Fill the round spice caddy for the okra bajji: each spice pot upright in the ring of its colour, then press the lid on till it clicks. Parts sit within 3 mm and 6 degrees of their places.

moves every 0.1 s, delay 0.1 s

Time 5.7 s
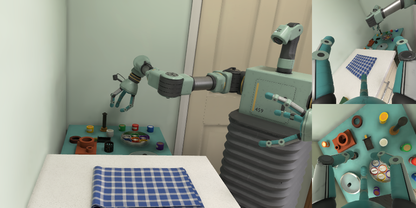C517 R463615606457590490570541559039t500466645i521512644m479512644e521567551 L592565463420508560560503580142t500582647i571459647m429459647e695599446

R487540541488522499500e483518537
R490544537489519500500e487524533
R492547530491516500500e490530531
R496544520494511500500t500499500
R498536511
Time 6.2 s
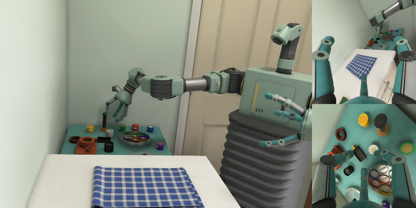C517 R457633621455589487584546529055t500465647i531518646m469517646e513574566 L592565463420508560560503580142t500582647i571459647m429459647e695599446

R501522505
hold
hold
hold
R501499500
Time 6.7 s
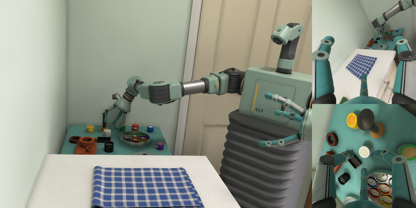C517 R456643623455588488585547523056t500464647i531518647m469518647e513581569 L592565463420508560560503580142t500582647i571459647m429459647e695599446

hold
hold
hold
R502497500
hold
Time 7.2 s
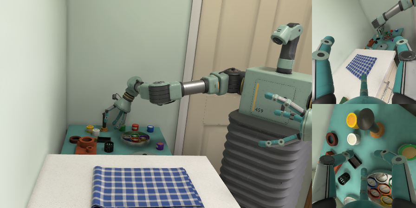C517 R456643623455588488585547524056t500464647i531518647m469518647e513581569 L592565463420508560560503580142t500582647i571459647m429459647e695599446

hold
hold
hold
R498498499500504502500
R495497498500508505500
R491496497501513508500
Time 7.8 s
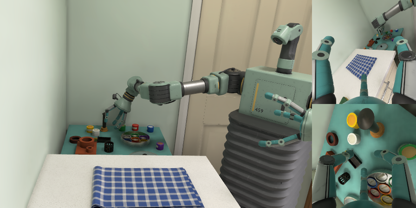C517 R456643623454588488585547523056t500464647i531518647m469518647e513580568 L592565463420508560560503580142t500582647i571459647m429459647e695599446

R488495497501517510500
R486494495501520511500
R485494495501521512500
R484494495501522513500
R484494495502522513500
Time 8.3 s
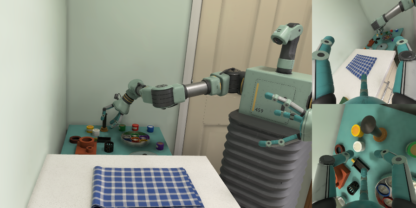C517 R451641622442582500582558504056t500464647i531518647m469518647e517583561 L592565463420508560560503580142t500582647i571459647m429459647e695599446

R484494495502522513500e519519473
R484494495502522513500e519518475
R484495494501521513500e517517479
R485496495501520512500e516515482
R489503496501515509500e512514488
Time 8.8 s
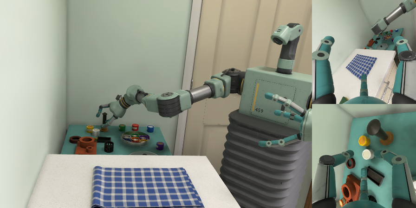C517 R444639620432570521568571482056t500464647i531518647m469518647e523589551 L592565463420508560560503580142t500582647i571459647m429459647e695599446

R493510498501510506500e509515494
R497511500501506503500
hold
hold
hold
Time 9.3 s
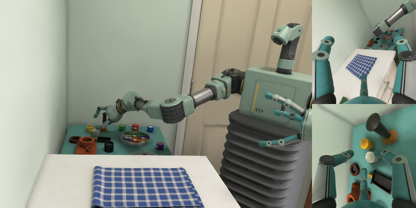C517 R440642619430564532559577473056t500464647i531518647m469518647e527593548 L592565463420508560560503580142t500582647i571459647m429459647e695599446

hold
R495507503t500501500
R489515505t500504499i495497499m505497499
R485520507t500502500i498499500m502499500
R486520506499499500500t500504499i496498499m504498499
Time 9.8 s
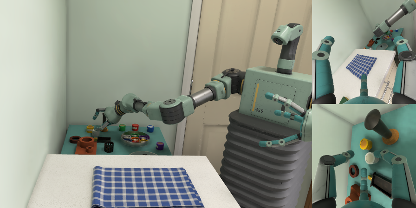C517 R438645620430564532558577473052t500466646i529517646m471517646e526595550 L592565463420508560560503580142t500582647i571459647m429459647e695599446

R491516505t500502500i498499500m502499500
R495510503t500504500i497498500m503498500
Rt500504501i497498501m503498501
Rt500504501i497498501m503498501
Rt500504500i496498500m504498500
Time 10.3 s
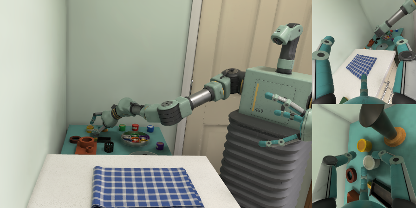C517 R435650621430565531559576473043t500471647i526515647m474515647e525598555 L592565463420508560560503580142t500582647i571459647m429459647e695599446

Rt500502499i496499499m503499499
Rt500502499i495498498m505498498
Rt500501499
Rt500501499
hold
hold
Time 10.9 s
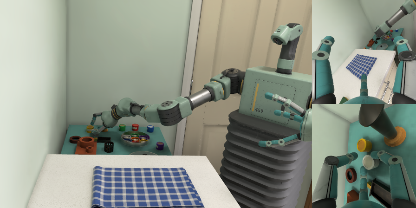C517 R435650621430565531559576473038t500475645i525513646m475513646e525598555 L592565463420508560560503580142t500582647i571459647m429459647e695599446

hold
R502498501
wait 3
R501487501
R504475500500501500500
R515462499500502500500e502478483
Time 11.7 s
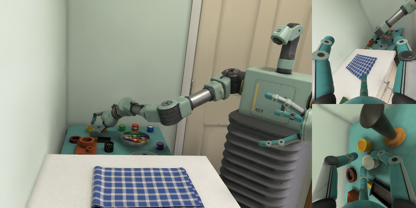C517 R435649621430565531559576473038t500475645i525513646m475513646e525598554 L592565463420508560560503580142t500582647i571459647m429459647e695599446

R529457498500505500500
R547465496500507500500
R560476494500510500500
R568487494500511500500
R571493494500512500500e534498461
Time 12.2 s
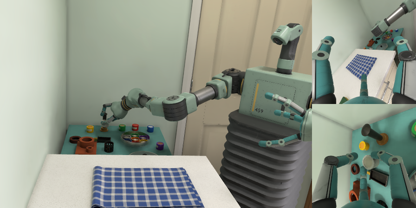C517 R450636620433564537556577469038t500475645i525513646m475513646e529589544 L592565463420508560560503580142t500582647i571459647m429459647e695599446

R569498494500511500500
R564503495500510500500
R547511497500508499500
R529516499
R514514500
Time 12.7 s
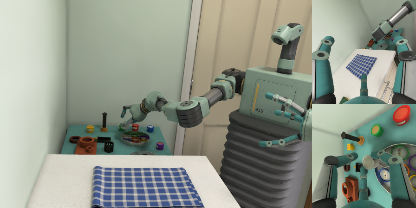C517 R474637619438564545551577461038t500475645i525513646m475513646e542590531 L592565463420508560560503580142t500582647i571459647m429459647e695599446

hold
hold
hold
hold
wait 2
R500500501
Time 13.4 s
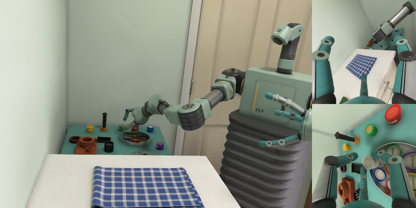C517 R476640618439565546551576461038t500475645i525513646m475513646e544592530 L592565463420508560560503580142t500582647i571459647m429459647e695599446

hold
R500500502
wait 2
R500499501
hold
R500500501
R501507501
R501514501
R501519500e508519501
R501519500e508519501
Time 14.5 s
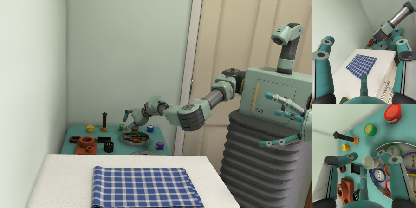C517 R476642619439565546551576461038t500475645i525513646m475513646e544593531 L592565463420508560560503580142t500582647i571459647m429459647e695599446

R501517500e508517501
R501515501e505512501
hold
hold
hold
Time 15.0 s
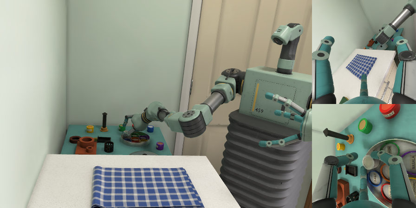C517 R476649618439565546551576461038t500475645i525513646m475513646e546600532 L592565463420508560560503580142t500582647i571459647m429459647e695599446

R501500501
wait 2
Rt500499501i497500499m504500499
R500499501t500495501i500502500m500502500
Rt500491501i505504500m496504500
R500498501t500490501i506505500m494505500
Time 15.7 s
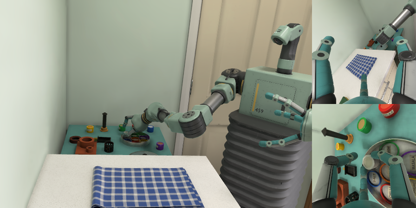C517 R476649618439565546551576461040t500474646i525513646m475513646e546600532 L592565463420508560560503580142t500582647i571459647m429459647e695599446

Ri506504500m494504500
Rt500497500i503502500m497502500
hold
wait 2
R501498501
R501491501
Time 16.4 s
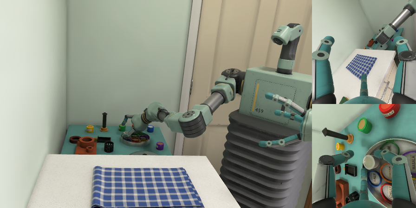C517 R476649618439565546551576461056t500464646i531518647m469518647e546600532 L592565463420508560560503580142t500582647i571459647m429459647e694599446

R501480501
R507470507500503500500
R519464517499508500500
R533468528499514499500e488471500
R545478537498518499500e486476504
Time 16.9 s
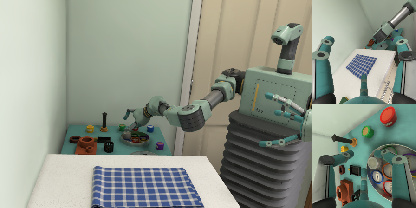C517 R479640621441565549550576458056t500464646i531518647m469518647e544593531 L592565463420508560560503580142t500582647i571459647m429459647e694599446

R552489543497521498500e484485509
R555495545497523498500e479483515
R555499545497523498500e474479519
R553503543497522498500e474485522
R544510536498518498500e479496522
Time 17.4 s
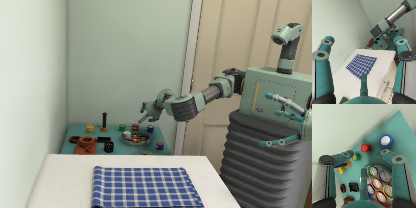C517 R499636639459568561537573443056t500464646i531518647m469518647e536585535 L592565463420508560560503580142t500582647i571459647m429459647e695599446

R530517524499512498500e489508515
R516517513e497512508
R507512506
hold
hold
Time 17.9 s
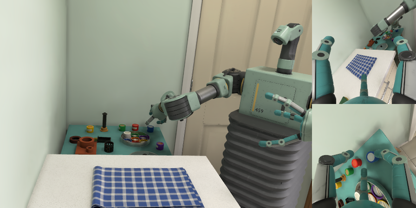C517 R509642647469569565530572438056t500464646i531518647m469518647e531587541 L592565463420508560560503580142t500582647i571459647m429459647e694599446

hold
hold
R498508506t500501500i498499500m502499500
R495516510499501500500t500504499i494497499m506497499
R494521512t500501500i498499500m502499500
R495521511t500504499i495497499m505497499
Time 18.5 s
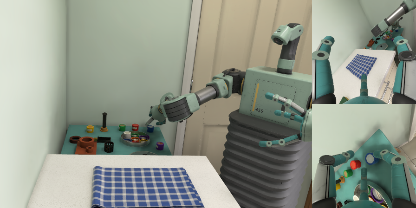C517 R508645649469569565530572437051t500466646i529516646m472517646e530589542 L592565463420508560560503580142t500582647i571459647m429459647e694599446

R497516508t500504501i497498501m503498501
R499510506
R500505503t500503501i497498501m503498501
Rt500502500i499500500m501500500
Rt500503499i495498498m505498498
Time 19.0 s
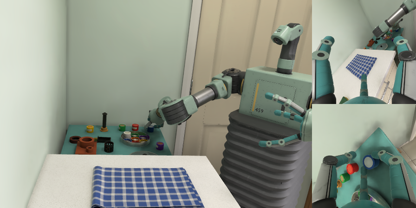C517 R507650651469570565530572437043t500471647i526514647m474514647e529594546 L592565463420508560560503580142t500582647i571459647m429459647e695599446

R500500501t500503498i494498497m506497497
Rt500504499i493497498m507497498
hold
Rt500502500
hold
R501495501
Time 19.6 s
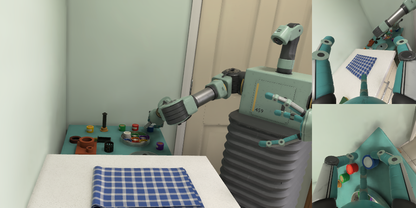C517 R507651651469570565530572437037t500475645i525512647m475512647e529594546 L592565463420508560560503580142t500582647i571459647m429459647e694599446

R501486501e500493496
R499473499500499500500e497481496
R496459494500498500500e497467490
R490452485500495500500
R483455473500492500500
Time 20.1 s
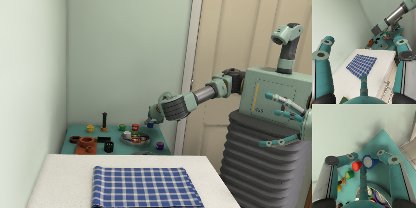C517 R506642650469570564530572437037t500476645i525512647m475512647e528589545 L592565463420508560560503580142t500582647i571459647m429459647e694599446

R475466462500488500500
R469480454500486500500e526475465
R465491450500485500500e529485467
R464498448500484500500e531493468
R463502447500484500500e529495473
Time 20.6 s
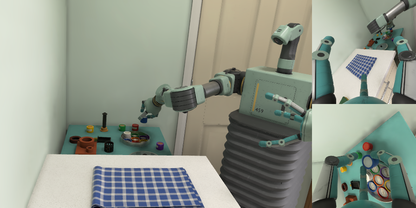C517 R495632633458570558541572443037t500476645i525512647m475512647e535576534 L592565463420508560560503580142t500582647i571459647m429459647e694599446

R463503447500483500500
R464506448500484501500e523491480
R468511452500485500500e517491486
R473515461500488500500e513499490
R482519475500492500500
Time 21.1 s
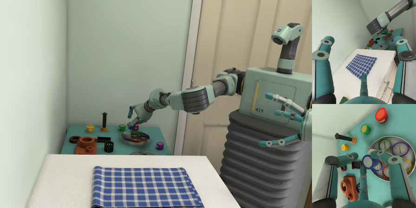C517 R481634612447570548552572454037t500476645i525512647m475512647e545573526 L592565463420508560560503580142t500582647i571459647m429459647e695599446

R491519487
R497513495
R499506499
hold
hold
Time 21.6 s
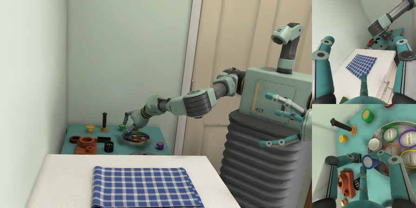C517 R477640606444569545554572457037t500476645i525512647m475512647e547576525 L592565463420508560560503580142t500582647i571459647m429459647e695599446

R501507501
R501514501
R501519501
R501519502
R500517501
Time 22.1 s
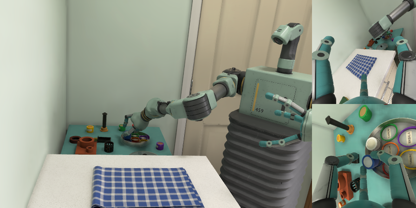C517 R478644606444570545554572457037t500476645i525512647m475512647e547579525 L592565463420508560560503580142t500582647i571459647m429459647e695599446

R501515502
R500510501
hold
hold
hold
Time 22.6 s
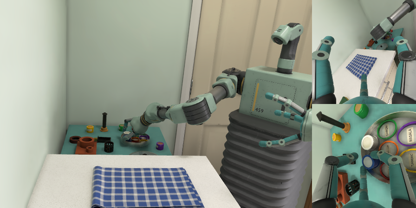C517 R477649606444569545554572457037t500476645i525512647m475512647e547584526 L592565463420508560560503580142t500582647i571459647m429459647e695599446

hold
Rt500499500i495499498m506499498
Rt500495500i499502499m501502499
R501498501t500490501i504505500m496505500
Rt500490501i506506500m494506500
Ri506505500m494505500
Ri504502500m494505500
Ri501501500m497502500
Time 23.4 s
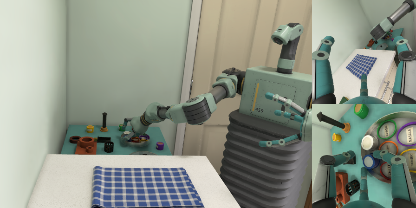C517 R478649606444569545554572457053t500465646i530517646m471517646e547584526 L592565463420508560560503580142t500582647i571459647m429459647e695599446

Rm499500500
Rm501499500
R500498502
R500491502
R501480502
R503470511499501499500e492475501
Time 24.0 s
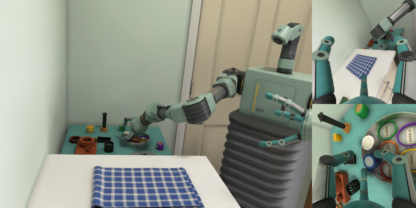C517 R477648606444569545554572457056t500464646i531518646m469518646e547583526 L592565463420508560560503580142t500582647i571459647m429459647e695599446

R507464526497504498500e481467509
R512468544495508497500e468468522
R515478558494511495500e458471534
R518489567493512494500
R519495571493513494500
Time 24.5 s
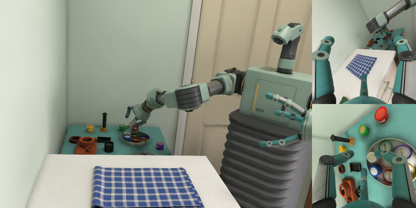C517 R481637620451574546553568449056t500464646i531518646m469518646e539572530 L592565463420508560560503580142t500582647i571459647m429459647e695599446

R519500571493513494500
R518504568494513494500e459490559
R515510555495510495500e468499551
R511516537496507497500e481510533
R507517520e490513519
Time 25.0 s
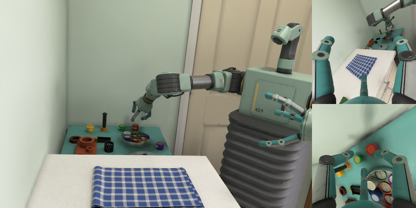C517 R487638646465581547549559435056t500464646i531518646m469518646e520566552 L592565463420508560560503580142t500582647i571459647m429459647e695599446

hold
R502505503
hold
hold
hold
R497507506t500501500i498499500m502499500
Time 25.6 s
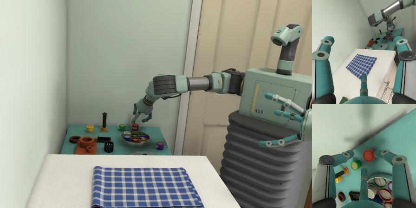C517 R488642649466582546548557433056t500464646i531518646m469518646e517569557 L592565463420508560560503580142t500582647i571459647m429459647e694599446

R494515510501500500500t500504499i495497499m505497499
R492521512t500501500i499499500m501499500
R493521511t500504499i496497499m504498499
R495516508t500504501i497498501m503498501
R498510504
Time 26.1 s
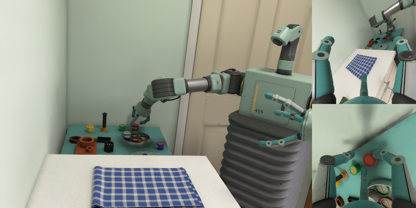C517 R485648652467582547548558434050t500467646i528517646m472516646e515574560 L592565463420508560560503580142t500582647i571459647m429459647e694599446

Rt500503501i497498501m503498501
R501501501t500504500i496498500m504498500
Rt500503499i496498499m504498499
Rt500503499i495498498m505498498
Rt500502499i495498498
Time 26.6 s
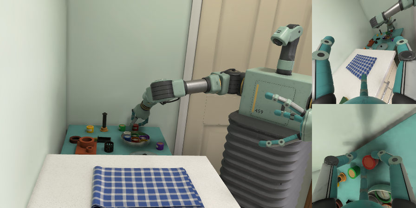C517 R485651653467582547548558434041t500473647i525514647m475514647e515576562 L592565463420508560560503580142t500582647i571459647m429459647e694599446

hold
hold
hold
hold
hold
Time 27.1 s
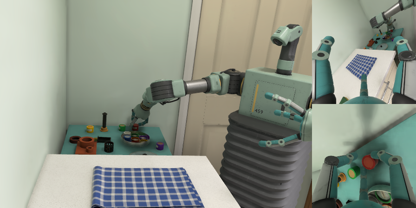C517 R485651653467582547548558434039t500475646i525513646m475513646e515577562 L592565463420508560560503580142t500582647i571459647m429459647e694599446

R502498500
hold
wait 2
R501487500
R501473498e501480495
R501457491500499500500e504467486
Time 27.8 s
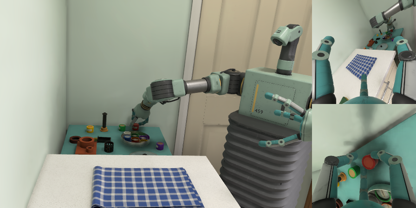C517 R485649653467582547548558434039t500475646i525513646m475513646e515576562 L592565463420508560560503580142t500582647i571459647m429459647e694599446

R502448479500497500500e511458476
R503453462500494500500e520461462
R504466446500492500500e529470452
R504482435500490500500e536483446
R504493430500489500500e541491444
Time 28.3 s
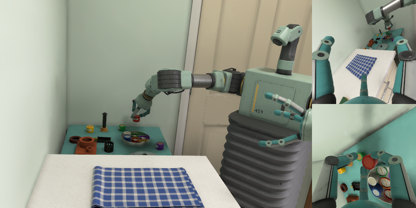C517 R486633640463582545552558437038t500475646i525513646m475513646e520562552 L592565463420508560560503580142t500582647i571459647m429459647e694599446

R504501428500488500500e545497445
R504504428500488500500e548500448
R504509431500489500500e547503455
R504512438499490500500e543506462
R503518455499493499500
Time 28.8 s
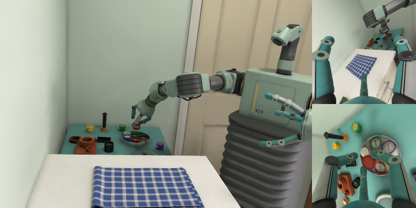C517 R487634611457581539561558446038t500475646i525513646m475513646e538560531 L592565463420508560560503580142t500582647i571459647m429459647e694599446

R502521473
R501517489
R500510497500499500500
hold
R501501501
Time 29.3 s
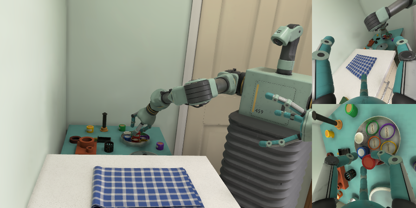C517 R488640601455582536564558449038t500475646i525513646m475513646e546564524 L592565463420508560560503580142t500582647i571459647m429459647e694599446

hold
hold
hold
R500507502
R500514502
R500518502
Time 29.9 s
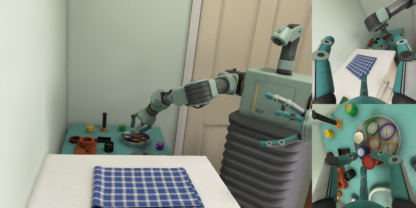C517 R488641601455582536564558449038t500475646i525513646m475513646e546565524 L592565463420508560560503580142t500582647i571459647m429459647e694599446

R500518502
R501517502
R501515501
R501510501
hold
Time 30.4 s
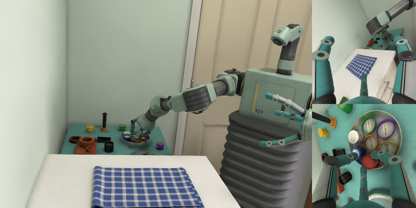C517 R488648602455582536564558449038t500475646i525513646m475513646e546572525 L592565463420508560560503580142t500582647i571459647m429459647e694599446

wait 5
R500499502
hold
hold
hold
hold
R500499501t500497500i498501499m502500499
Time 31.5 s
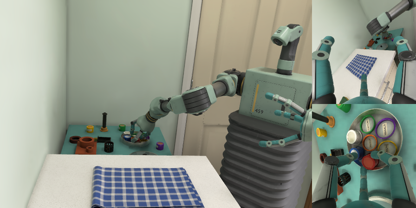C517 R488650602455582536564558449038t500475646i525513646m475513646e546573525 L592565463420508560560503580142t500582647i571459647m429459647e694599446

Rt500493501i503503500m497503500
Rt500490501i506505500m494505500
Ri506505500
Ri504503500m495504500
Rt500498500m495504501
Rm495504501
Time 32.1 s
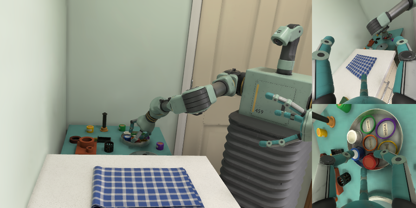C517 R488649602455582536564558449053t500465647i531518646m471516646e546573525 L592565463420508560560503580142t500582647i571459647m429459647e694599446

hold
R500499501m495505502
R500496501
R500487501m495505502e502492498
R499475499500499500500m495505501
R491463491500497501500m499501500
R483459480500493502500m502498499e507458497
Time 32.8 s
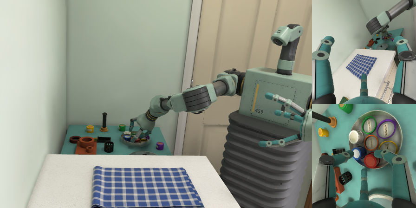C517 R488646601455582536564558450059t500464647i531518646m466521647e546571525 L592565463420508560560503580142t500582647i571459647m429459647e694599446

R471467467501489503500m503497499e510463496
R462479457501485504500
R456490450502483504500
R454495448501482505500
R453498447501481505500
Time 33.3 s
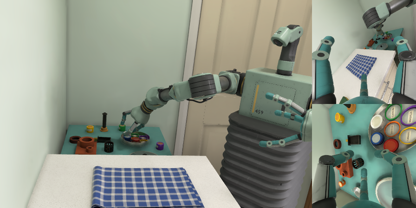C517 R477635588447580530569561460057t500464647i531518646m468518646e550559523 L592565463420508560560503580142t500582647i571459647m429459647e694600446

R454499447501481505500e501512498
R454499447501481505500e499513499
R454498447501481505500e496514501
R454498447501482505500e492515504
R454499447501482505500
